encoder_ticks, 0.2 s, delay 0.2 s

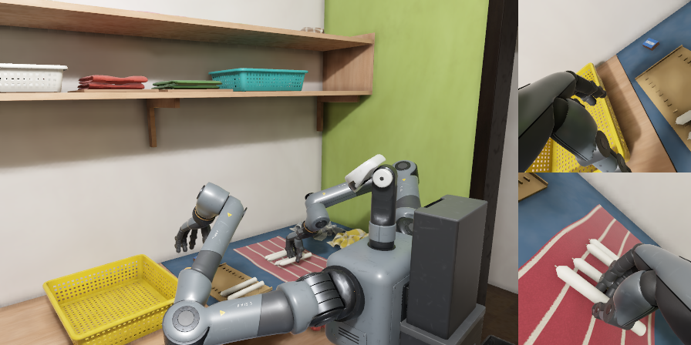R joints 126 84 -125 121 -105 51 -108, 515 -197 38, 1 1 -100, 99 -12 0, 13, tips 17 32 123, 25 62 125, 6 62 125, -14 60 121. L joints 44 76 -10 130 74 -98 53, 513 247 201, 0 0 -100, -100 0 0, 96, tips 17 13 122, 29 -106 123, 6 -107 125, -18 -107 121. Torso joints 463. Base. Camera -389 834 663, 72 -67 -20, -69 -73 -2
3481,3004,625,3419,853,2629,822,13,17,32,123,25,62,125,6,62,125,-14,60,121,2554,2917,1930,3526,2893,936,2655,96,17,13,122,29,-106,123,6,-107,125,-18,-107,121,463,0,0,2048

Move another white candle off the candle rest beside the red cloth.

3436,3027,652,3426,821,2635,821,0,17,43,120,25,57,123,6,57,123,-14,59,121,2554,2918,1929,3526,2893,936,2655,96,17,13,122,29,-106,123,6,-107,125,-18,-107,121,463,0,0,2048
